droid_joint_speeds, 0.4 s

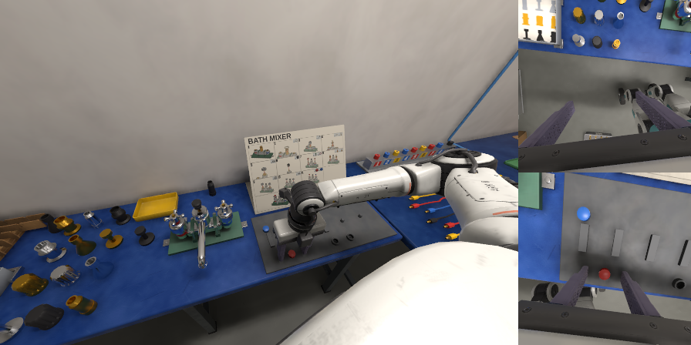R joints 59 67 -86 130 -115 80 -101, 313 -261 25, 0 0 -100, -25 -97 0, 68. L joints 111 80 -81 122 -70 113 -134, 320 360 311, 0 0 -100, 0 -100 0, 128. Torso joints 373. Base. Head -30 40. Camera 144 -42 571, 66 -38 -64, -50 -87 0

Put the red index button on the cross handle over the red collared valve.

[-0.01, 0.00, -0.01, -0.01, -0.01, -0.01, 0.00, 0.78, 0.00, 0.00, 0.00, 0.00, 0.00, 0.00, 0.00, 0.00, 0.000, 0.000, 0.000, 0.000, 0.00, 0.00]
